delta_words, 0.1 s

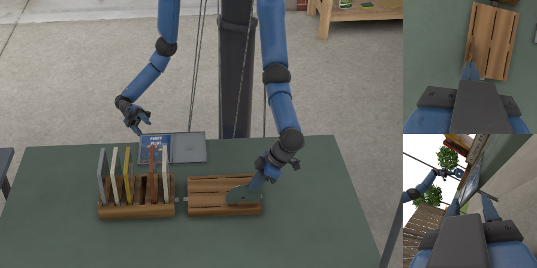R -271 1299 1662, 50 0 -87, -53 79 -31, 52. L 145 1182 1191, -50 86 -2, -3 0 100, 0. Base. Camera 1303, -1 63 78, 100 2 0

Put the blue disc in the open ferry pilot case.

R right 0 L up 2 away 1 close 1 B500500500
